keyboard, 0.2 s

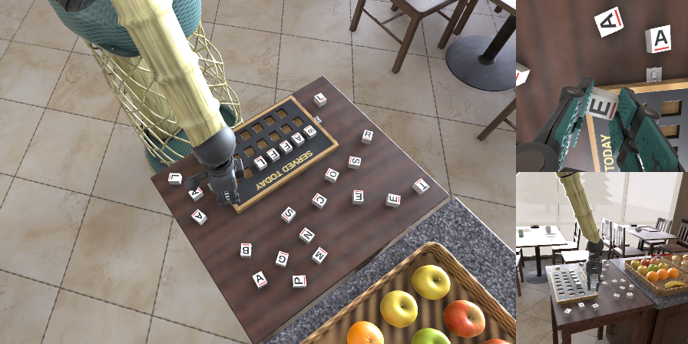R -112 812 366, 0 100 -1, -21 1 98, 29. Base. Camera 1768, -4 89 46, 100 4 0

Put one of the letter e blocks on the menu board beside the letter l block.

> d22 f4 w46 q12 x9
